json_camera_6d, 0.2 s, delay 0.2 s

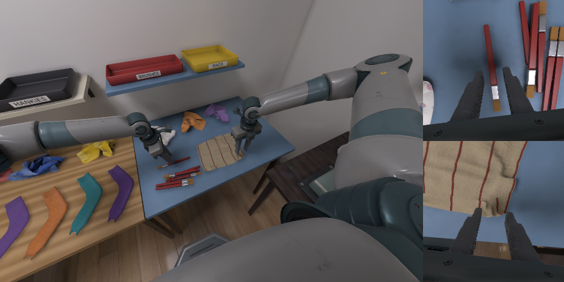R 155 46 729, 1 65 76, 92 -30 25, 41. L -206 88 710, 21 56 80, 39 70 -60, 34. Base. Head -23 49. Camera 650, 0 -65 -76
{"right": {"position": [0.155, 0.046, 0.729], "rotation": [-0.389, -0.700, 0.599, 0.921, -0.299, 0.248], "gripper": 0.041}, "left": {"position": [-0.206, 0.088, 0.710], "rotation": [0.898, -0.435, 0.070, 0.387, 0.701, -0.599], "gripper": 0.034}, "base": [0.000, 0.000, 0.000], "head": [-0.395, 0.858]}

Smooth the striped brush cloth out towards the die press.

{"right": {"position": [0.154, 0.046, 0.730], "rotation": [-0.389, -0.700, 0.599, 0.921, -0.299, 0.248], "gripper": 0.041}, "left": {"position": [-0.199, 0.082, 0.700], "rotation": [0.866, -0.478, 0.144, 0.464, 0.662, -0.589], "gripper": 0.033}, "base": [0.000, 0.000, 0.000], "head": [-0.395, 0.858]}
